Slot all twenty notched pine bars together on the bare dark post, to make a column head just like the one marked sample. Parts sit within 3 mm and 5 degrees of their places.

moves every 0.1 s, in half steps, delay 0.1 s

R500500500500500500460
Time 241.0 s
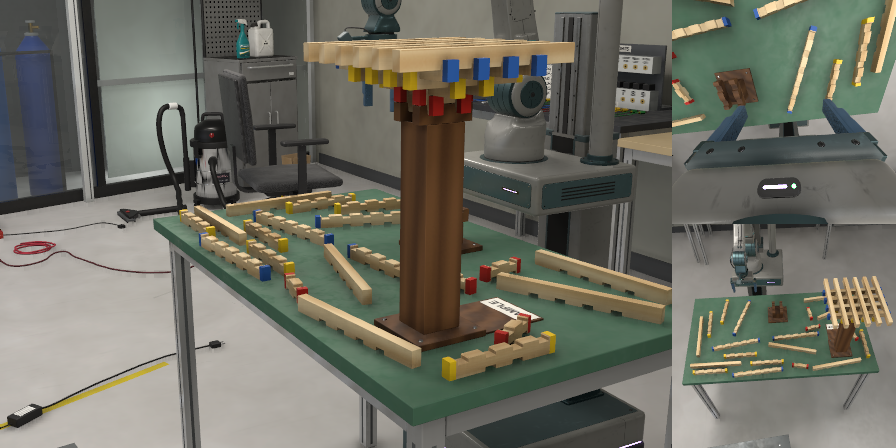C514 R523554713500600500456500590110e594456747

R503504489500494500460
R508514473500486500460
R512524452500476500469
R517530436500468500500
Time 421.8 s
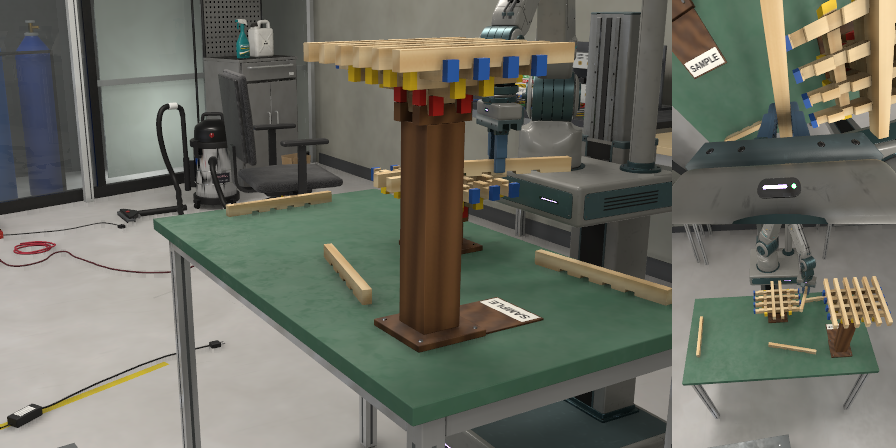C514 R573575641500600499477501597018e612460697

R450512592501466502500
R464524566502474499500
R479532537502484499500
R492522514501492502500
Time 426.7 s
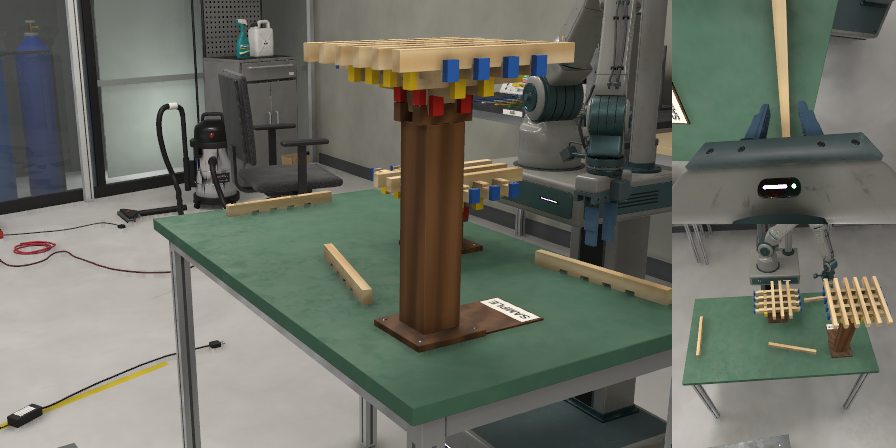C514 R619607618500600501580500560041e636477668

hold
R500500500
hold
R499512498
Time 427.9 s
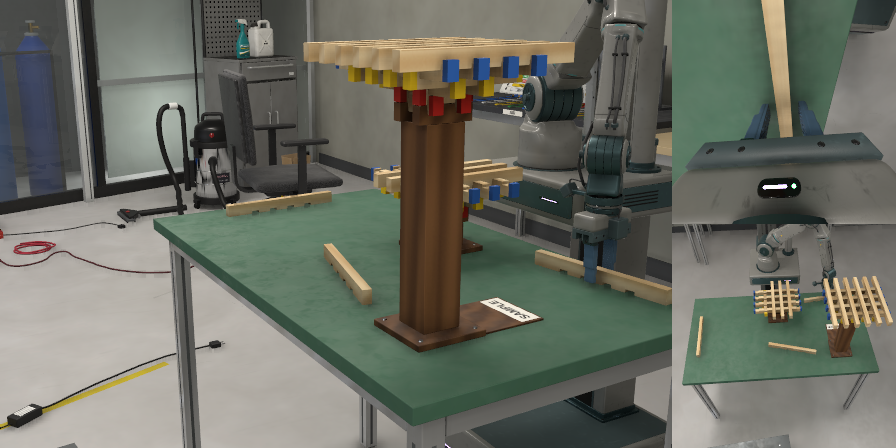C514 R620623618500600500582500558041e634487657

hold
R500498500500500500460
hold
hold
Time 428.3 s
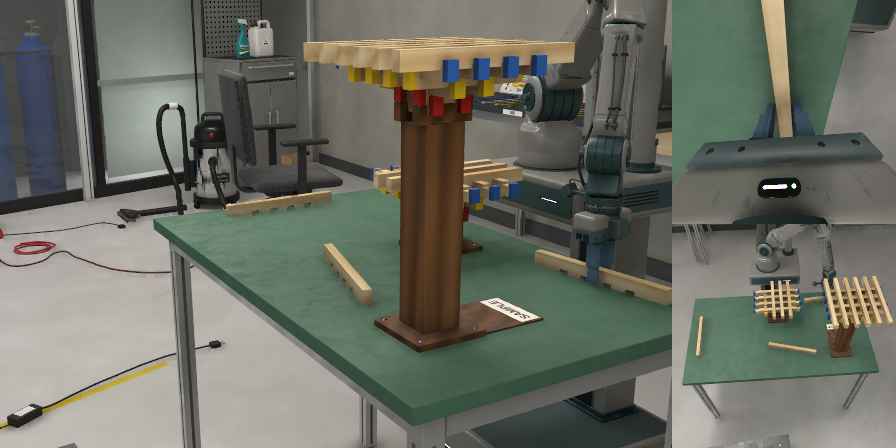C514 R620623618500600500582500558018e634487657

hold
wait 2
R498476501
R496448500500496500500
R485420497498488501500
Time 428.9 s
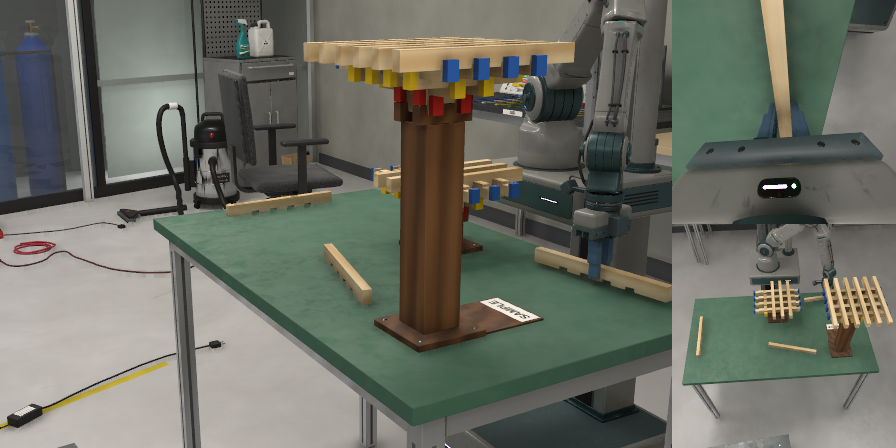C514 R619620617500600500582500558018e634486658

R472406495500480500500
R461400496500472500500
R453402501501470502500
R448404509501468502500
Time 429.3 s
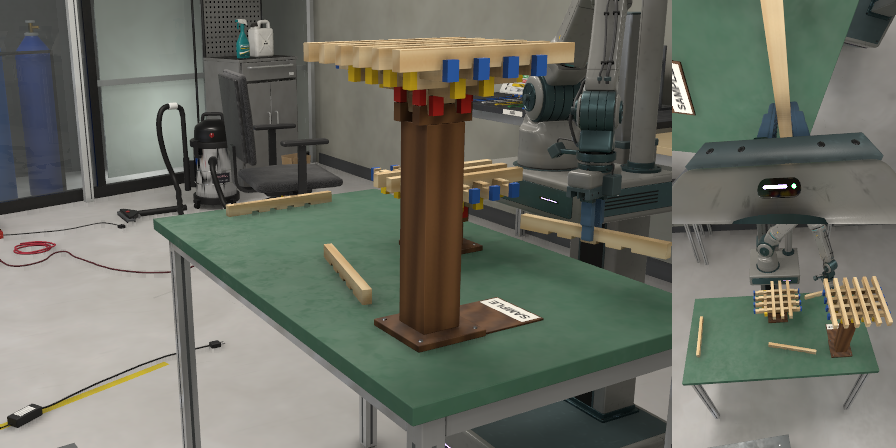C514 R613601617500600499571500570018e632476669

R446406514500468500500
R443412525500466500500
R437420535500466500500
R432434547501464502500
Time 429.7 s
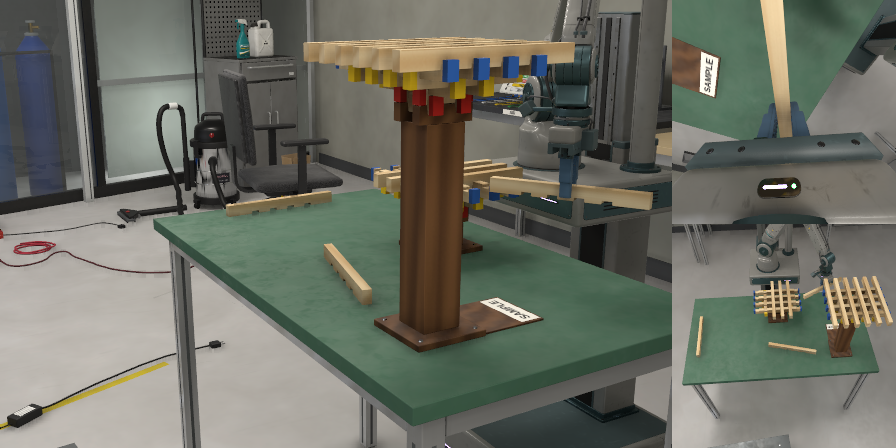C514 R602582621500600499552500585018e625466682

R426448557501464502500
R426466569500466500500
R425480576502466499500
R426492580503468501500
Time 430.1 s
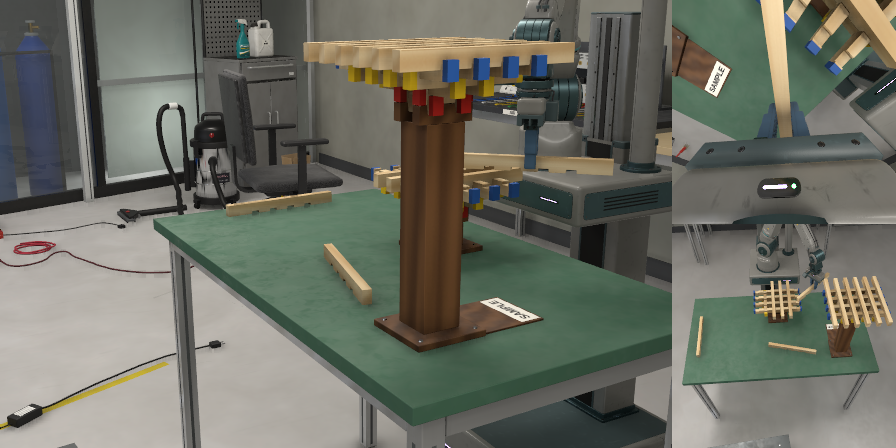C514 R587572633500600499529501596018e619460695

R428498581501468502500
R430500585500468500500
R432500588500468500500
R435500589501468502500
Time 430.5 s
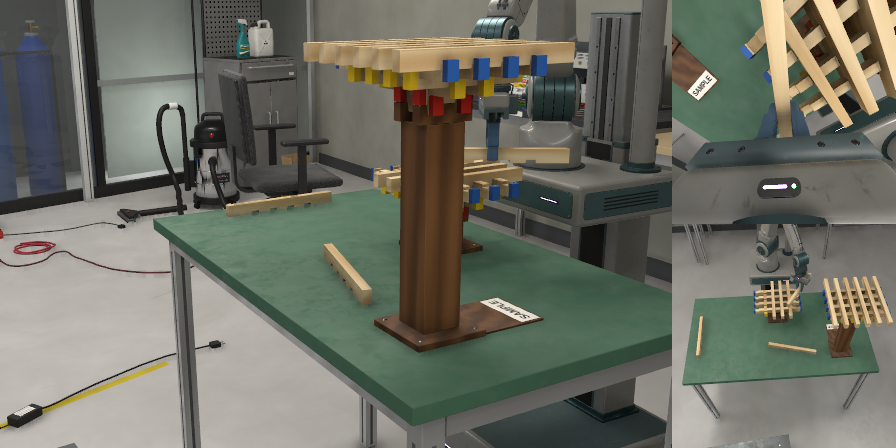C514 R572571651501600500505500600018e614458704

R438500590501468502500
R438498590501470502500
R439500591500470500500
R441502592500468500500
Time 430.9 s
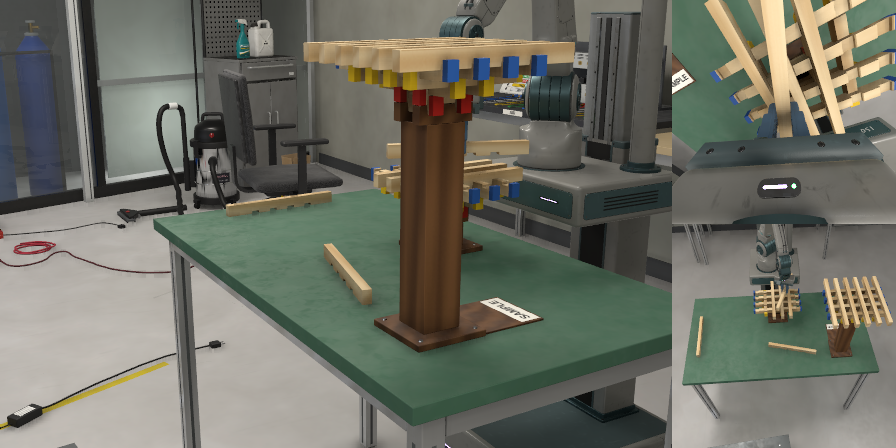C514 R559571670500600500483500599018e612456712

R443504591501466502500
R446516587501466502500
R451530580503468501500
R467540552503478501500
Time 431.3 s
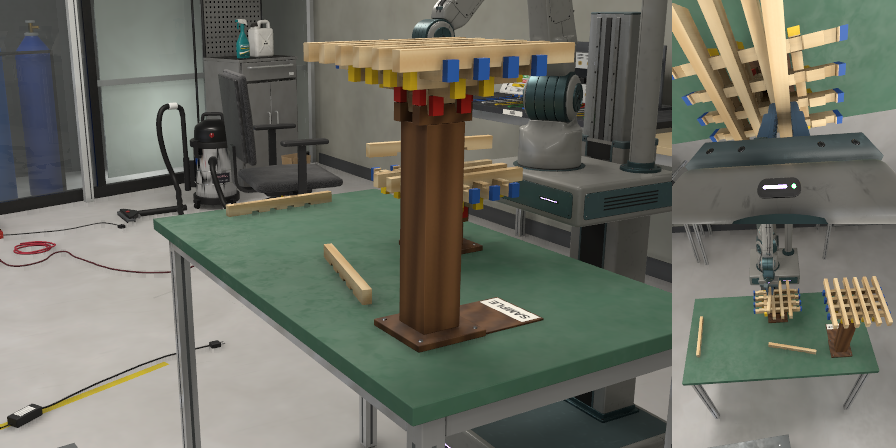C514 R547574689500600499460501591018e609456715

R484538525501486502500e475510471
R497524506
R498508501500498500500
hold
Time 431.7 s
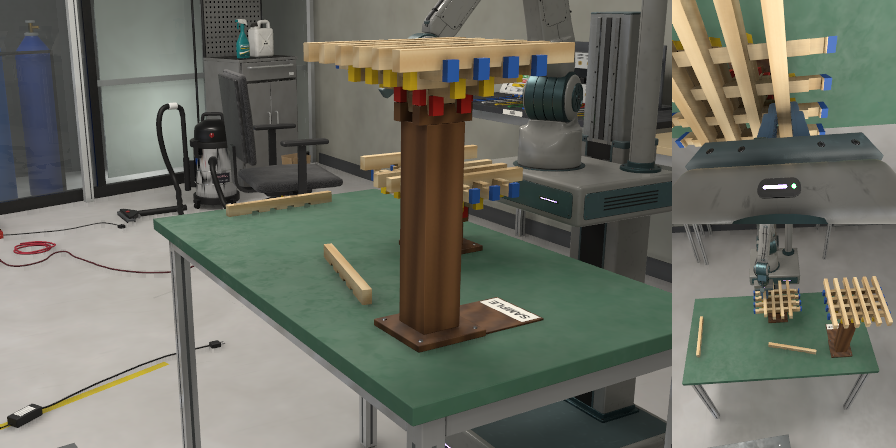C514 R544580694500600500452500588018e603458710

hold
R504510500
R504518500
R503520501
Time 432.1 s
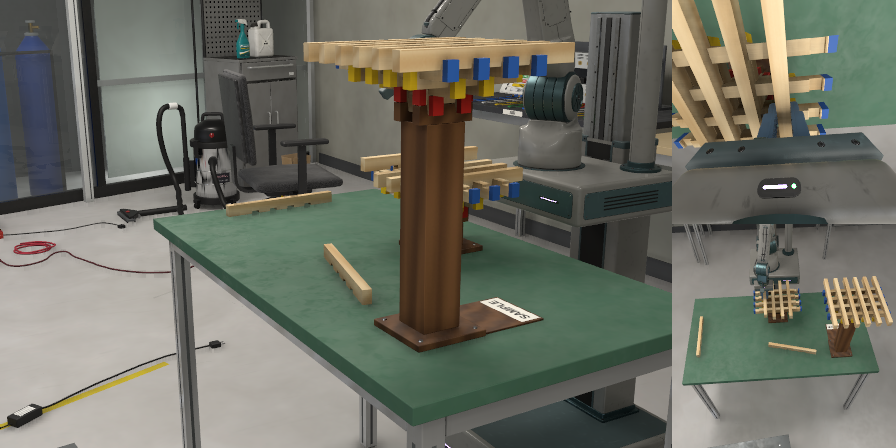C514 R544582694500600500452500588018e603458710

R500516500
R500514500
R500514500
R500512500
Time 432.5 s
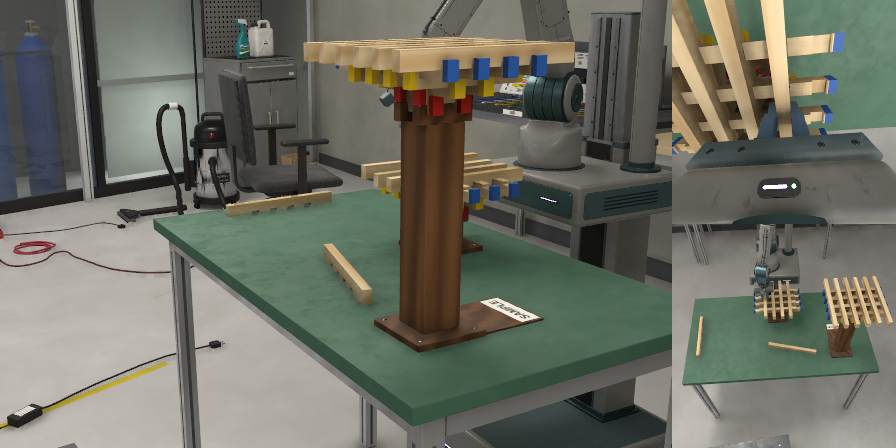C514 R544585694500600500452500588018e600459707

R500508500
hold
hold
hold
R500500500500500500523
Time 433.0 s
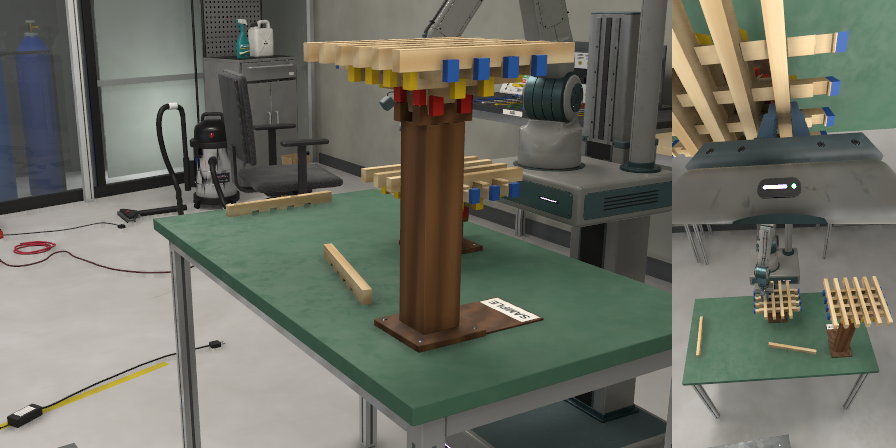C514 R544587694500600500452500588018e599460706

hold
hold
hold
R500486500
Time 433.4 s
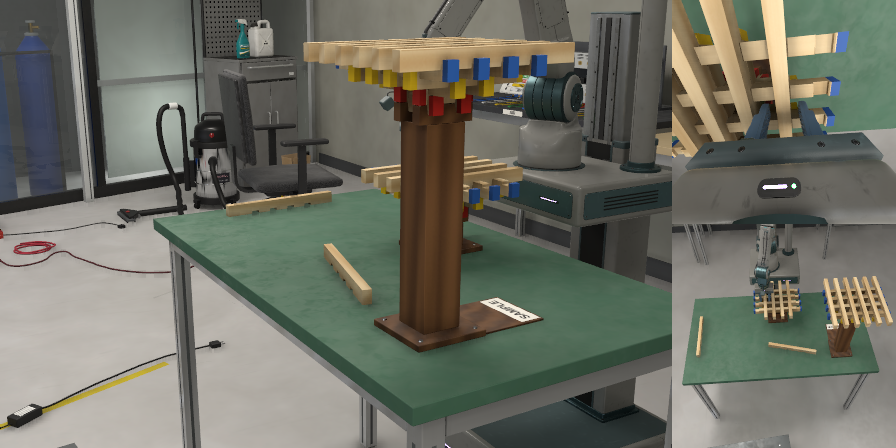C514 R544587694500600500452500588041e599460706

R500460500
R488440511
R467436532
R442456553
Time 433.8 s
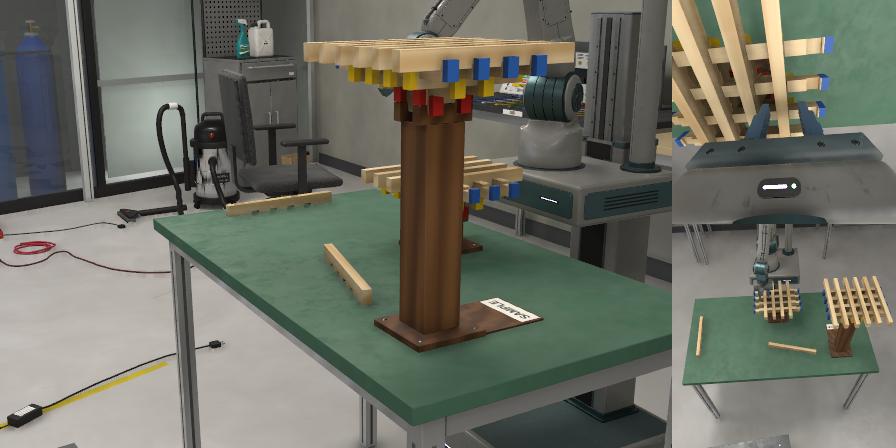C514 R543578695500600500452500587041e603458711

R427486566
R419514573
R417526574
R417530574
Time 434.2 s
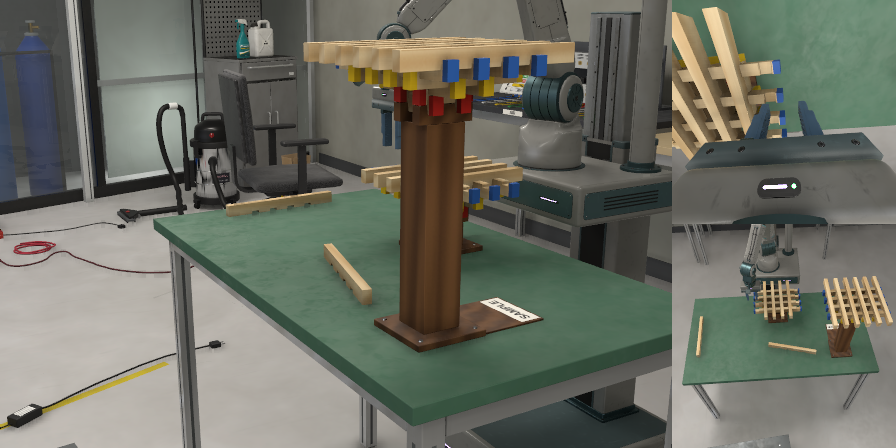C514 R527576709501600500452500588041e597460711

R419532573
R419534573
R419534573500498500500
R420534574e418548509
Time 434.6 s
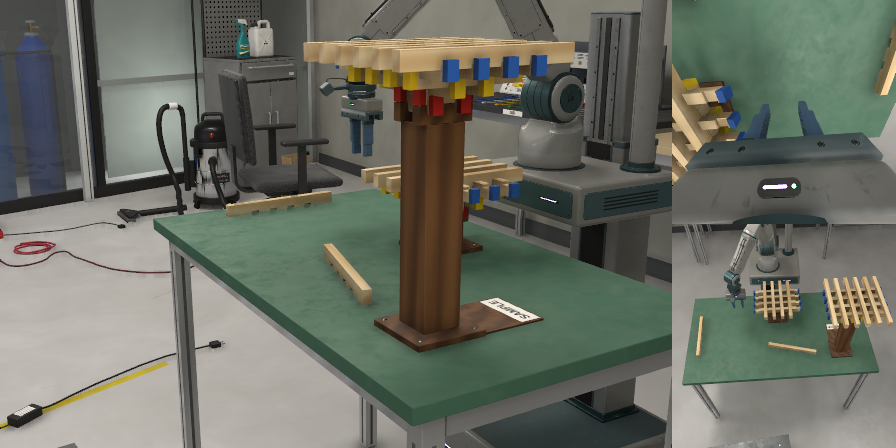C514 R510583725501600500451500587041e579467709

R421534572
R421534572
R419534573
R420534574
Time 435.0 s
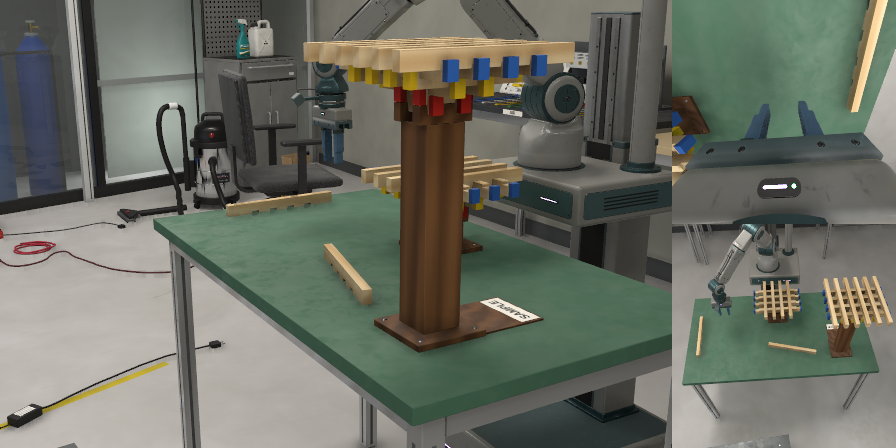C514 R494590740501600500451501587041e562478713

R421532572
R421532572499498503500
R419534573
R421538572
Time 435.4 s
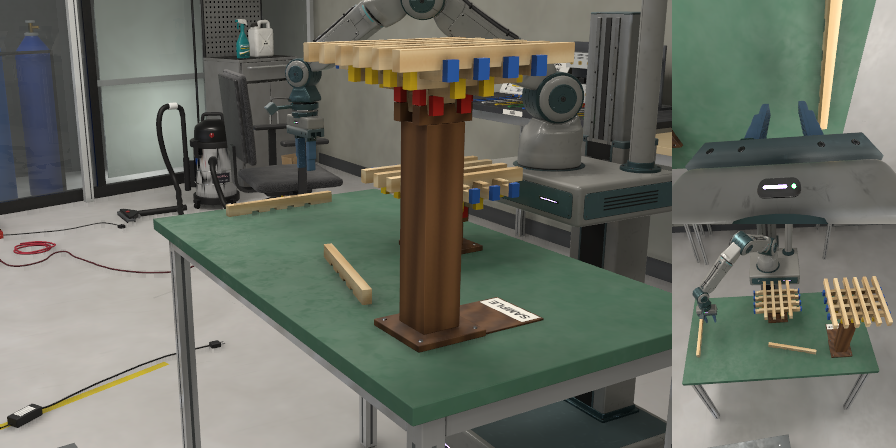C514 R477597755501600499450501587041e547492722

R424542570501500502500
R438544557
R459542537
R479530516
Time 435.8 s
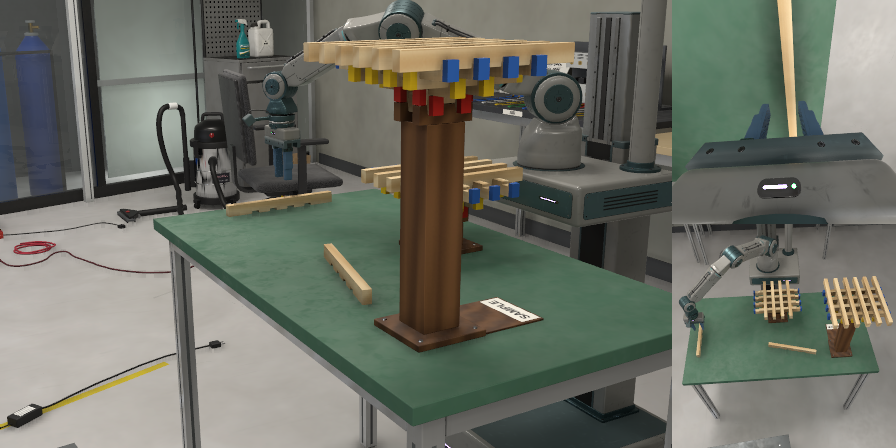C514 R463606768501600500450501586041e536510733

hold
R498502501
hold
hold
R501524497
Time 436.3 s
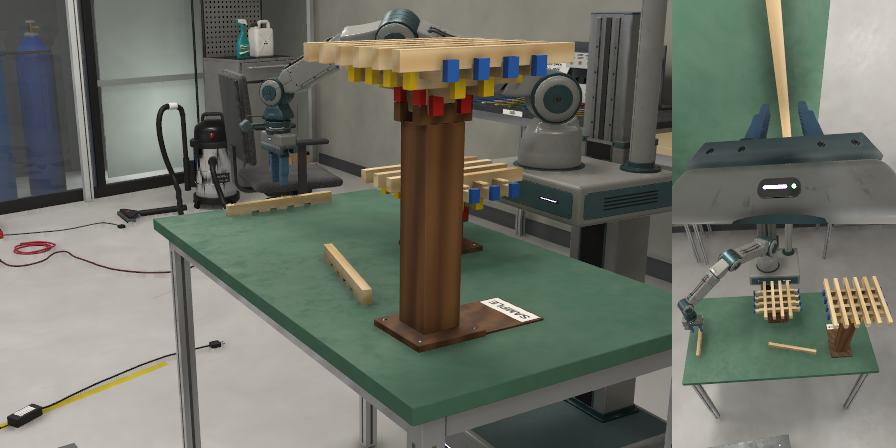C514 R461609770500600500450500586041e534514736

R500548496e492526493
R501560497e488534495
R499554498
R500542500
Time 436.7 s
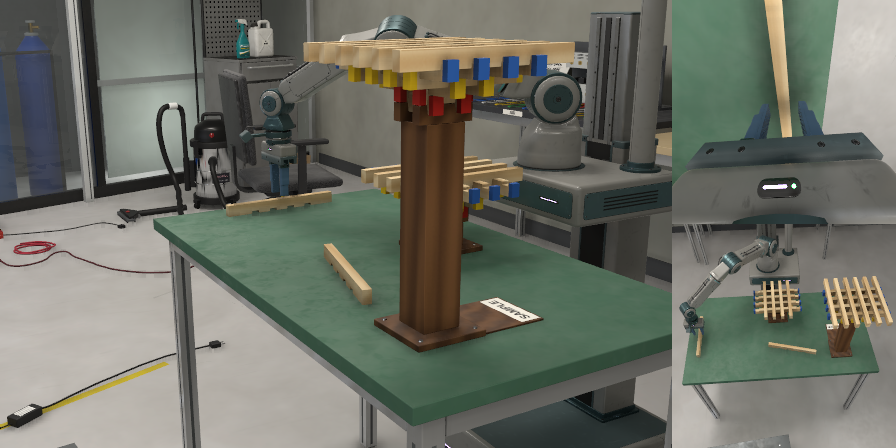C514 R461617769500600500450500586041e532519735

R500528500
R500514500
hold
hold
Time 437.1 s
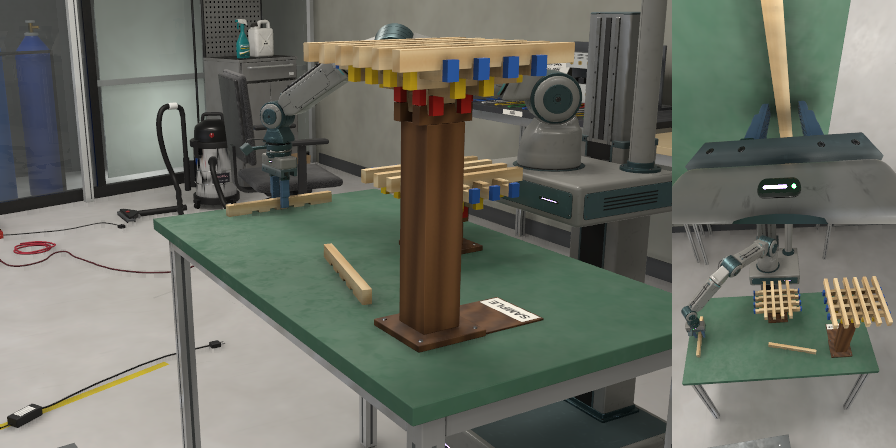C514 R461623769500600500450500586041e531523736

R500500500500500500460
hold
hold
hold
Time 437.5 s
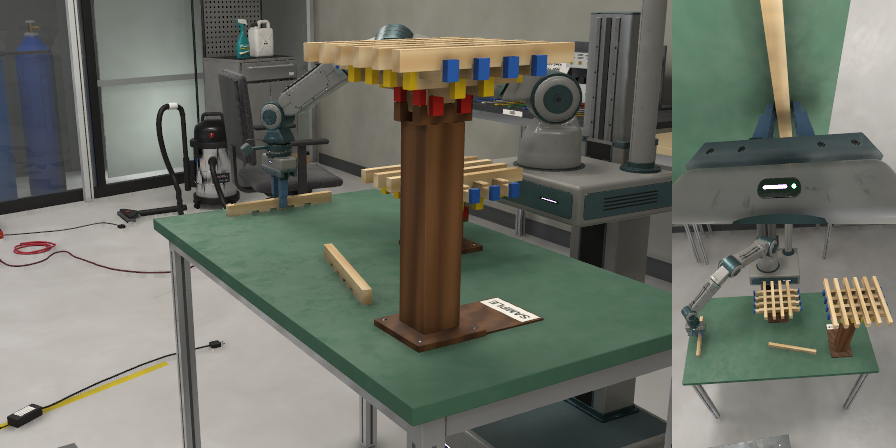C514 R461623769500600500450500586018e531523736

hold
hold
R503472498
R508446493
R528426475
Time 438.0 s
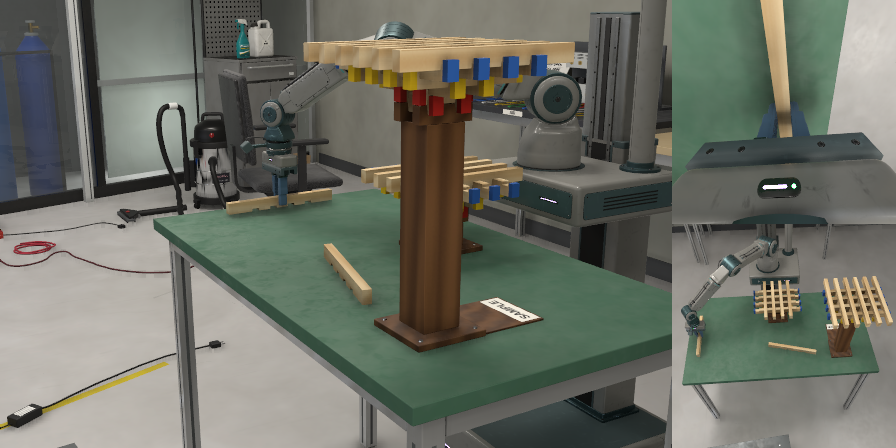C514 R462618769500600500450500586018e532519735

R553428455
R568434441
R577444437
R580450435e558414445
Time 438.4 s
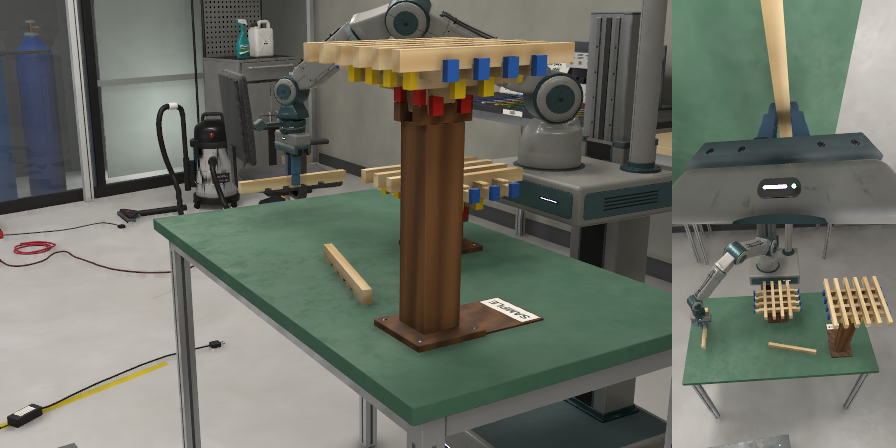C514 R472606759500600500450500586018e539504728

R581452432
R580454430
R581454432
R581454432499502498500
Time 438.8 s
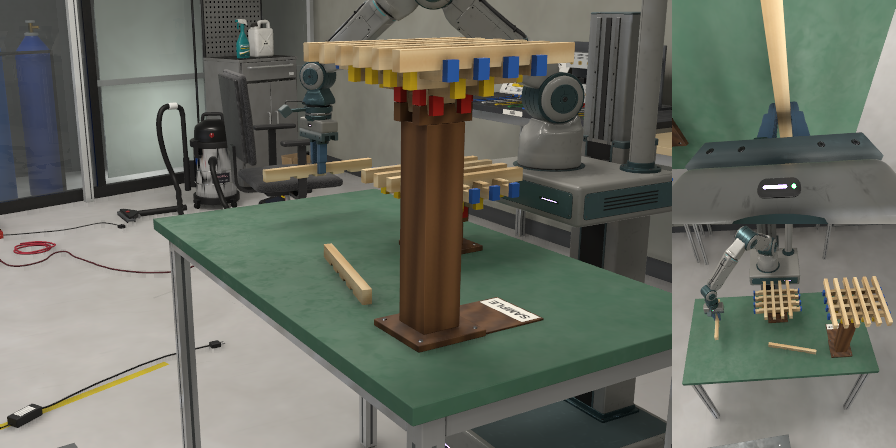C514 R489596745500600500450500587018e552486718

R581454432
R579454433
R580454435502500499500
R581454432e589452478
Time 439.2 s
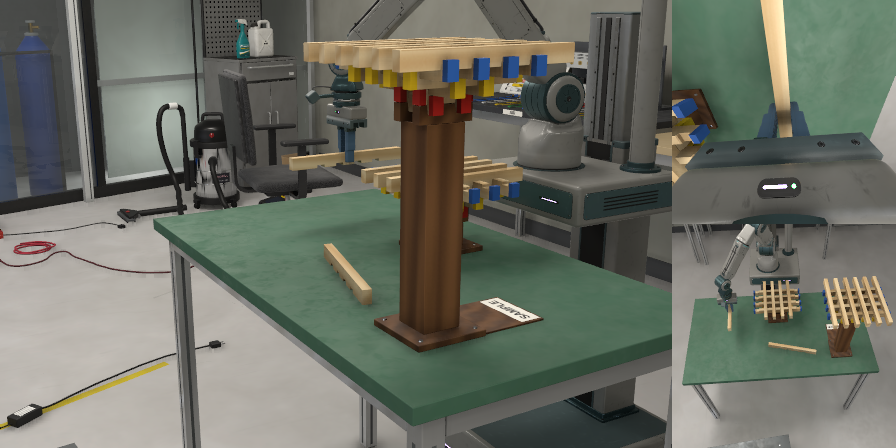C514 R506586731500600500451500587018e569473712

R583456431499502498500
R583460431499502498500
R583468431
R582484429
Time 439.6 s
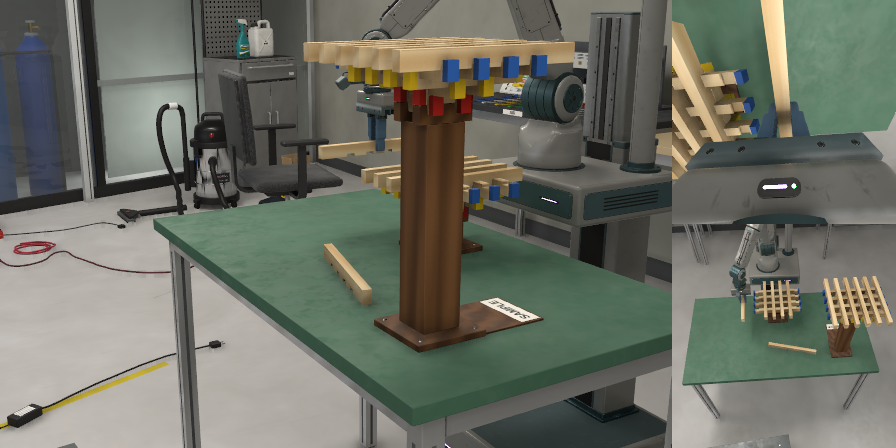C514 R523578717500600500452500587018e588463710

R578502434
R554520454
R529532475
R510524490
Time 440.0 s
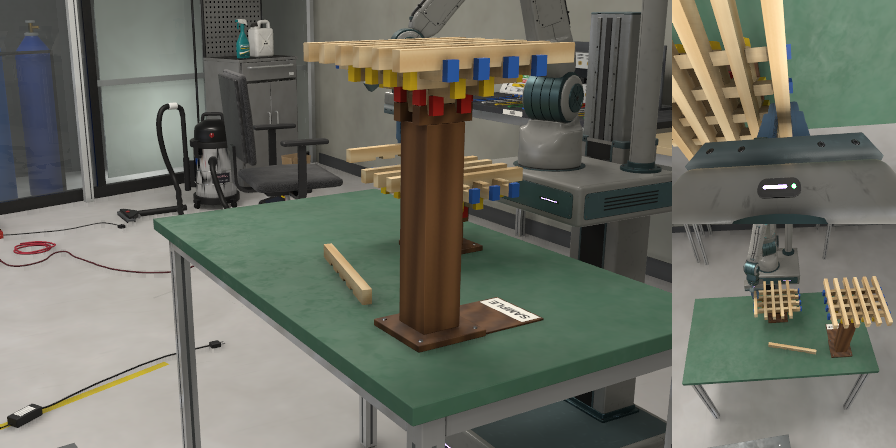C514 R537579705500600500452500587018e600459712

hold
R501500502500502500500
hold
hold
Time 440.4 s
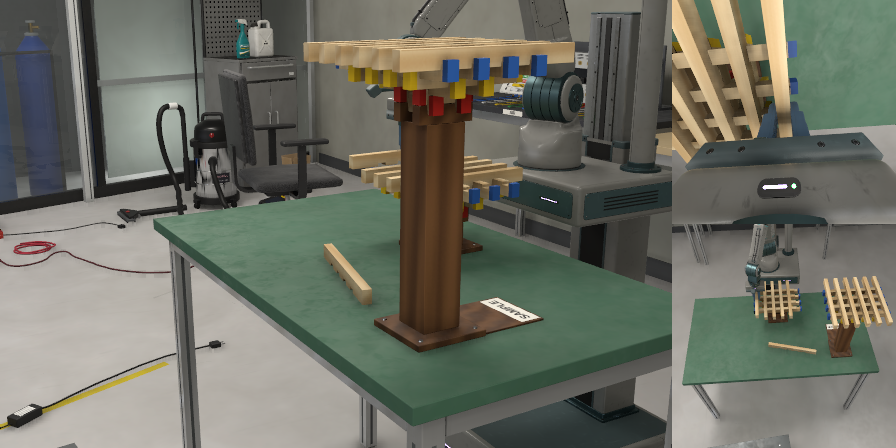C514 R538581705500600500452500588018e599459711

R500506500
R500512500500498500500
R502516499
R502514499
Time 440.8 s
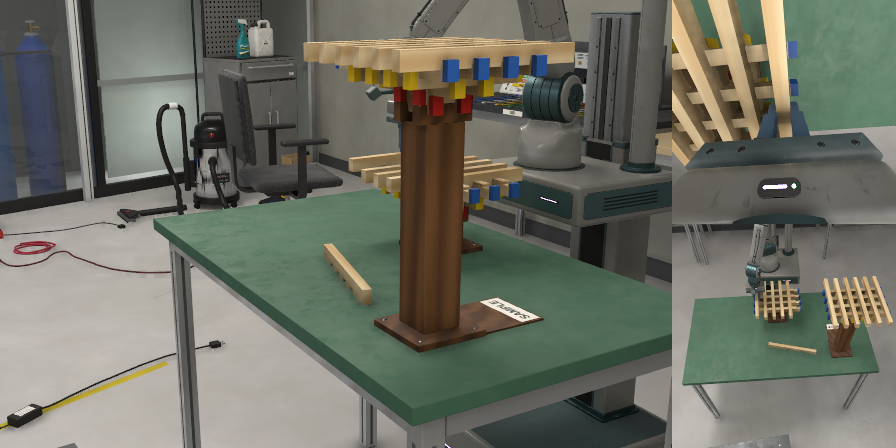C514 R538583705500600500452500588018e598460710

R500514500
R498514501
R498512501
R500508500
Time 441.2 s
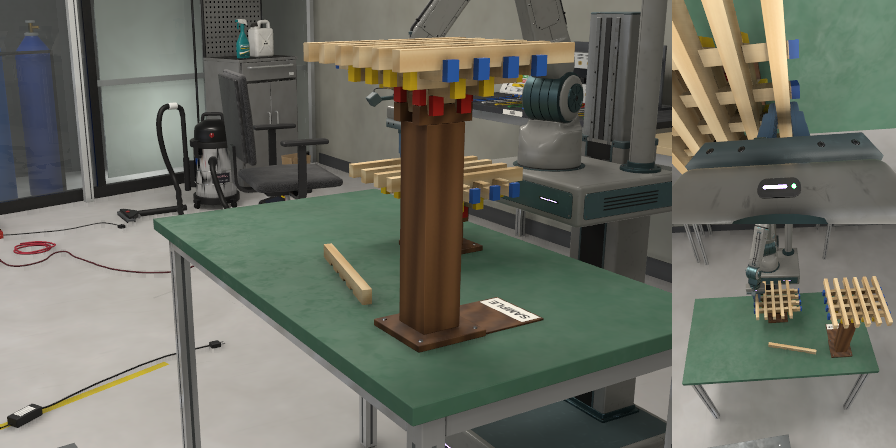C514 R538586705500600500452500588018e596461708

hold
hold
R500500500500500500523
hold
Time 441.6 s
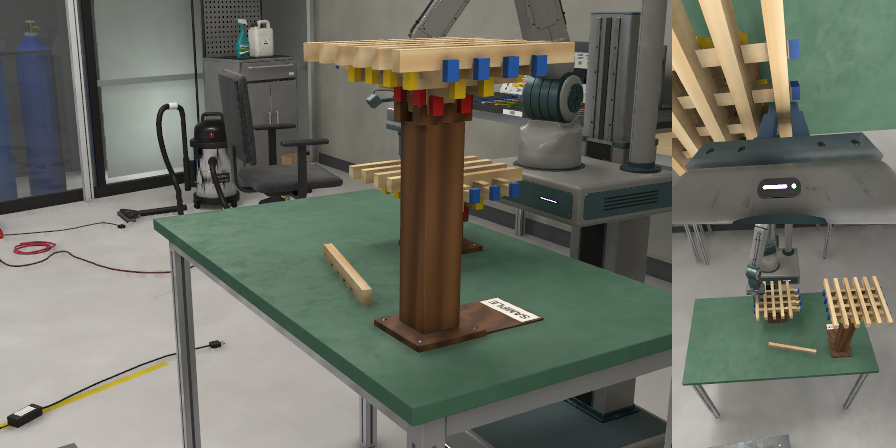C514 R538587705500600500452500588018e595461708

hold
hold
R500496500
R500474500
R498448497500498500500
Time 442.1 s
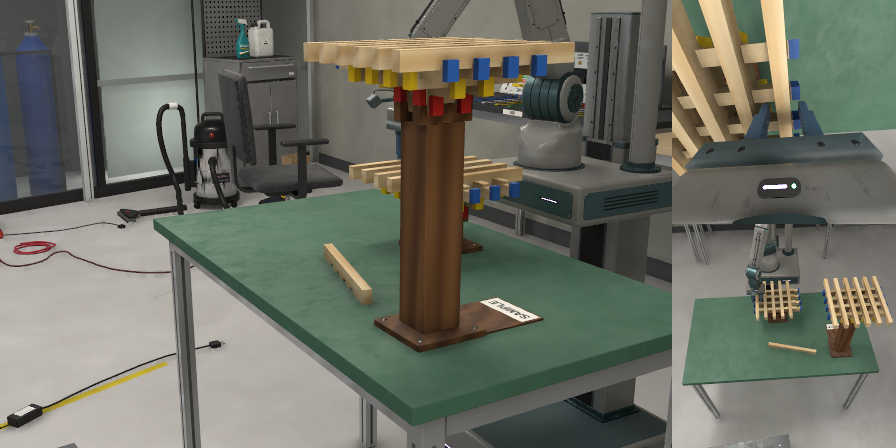C514 R538587705500600500452500588041e595461708

R490430478500488500500
R478430453502476499500
R465450425502466499500
R458474409500462500500
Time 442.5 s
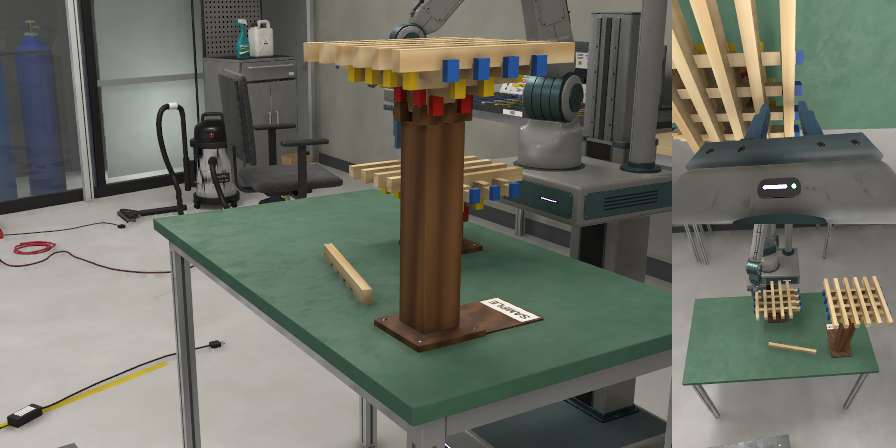C514 R535574700500600500444500583041e602458712

R453490400500462500500e468522442
R452498398500462500500e462528436
R454506397499460498500e459532438
R453510400497460499500
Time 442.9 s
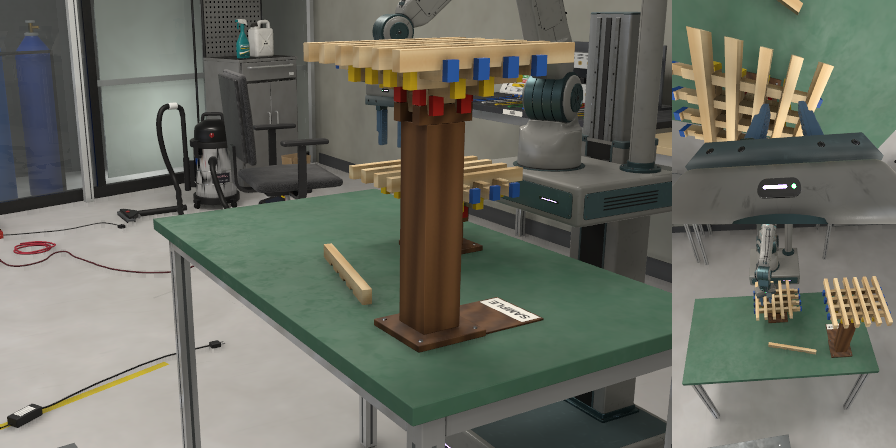C514 R525570677500600501421500562041e593464698

R455520406498460501500
R458530411498462501500
R460540417498462501500
R463550422498460501500
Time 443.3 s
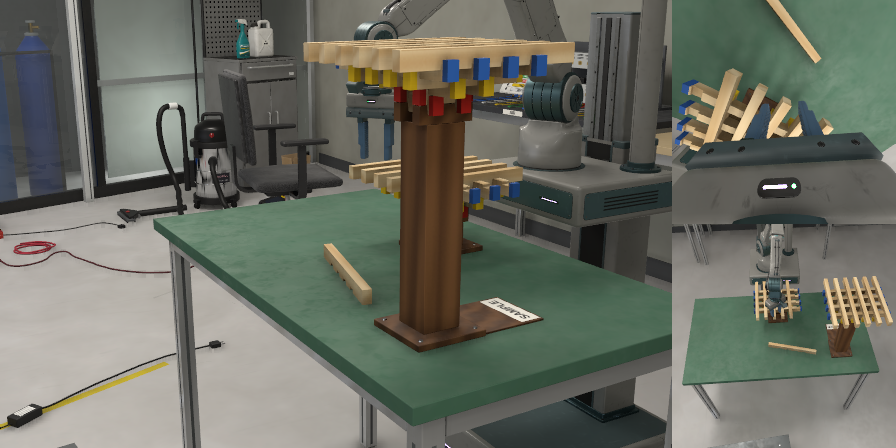C514 R517574660501600501408500540041e586471690

R466558427498460501500
R467566432498462501500
R467570433499462503500
R468574435499460503500
